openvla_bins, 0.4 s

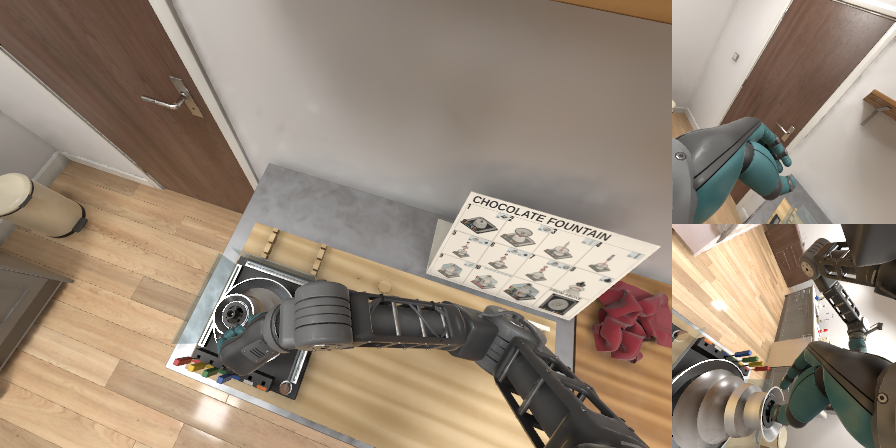R -164 189 507, -46 -7 89, -64 72 -28, 14, tips 15 26 124, 16 67 126, 6 44 74, -10 40 66. L -491 204 352, 77 -37 52, 57 76 -31, 14, tips 15 -32 124, 21 -61 125, 4 -61 125, -13 -61 122. Base. Head 0 68. Camera 869, 0 -37 -93

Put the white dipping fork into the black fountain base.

171 87 153 109 162 173 39 128 128 128 128 128 128 128 128 128 128 128 128 128 128 128 128 128 128 38 128 128 128 128 128 128 128 128 128 128 128 128 128 128 128 128 128
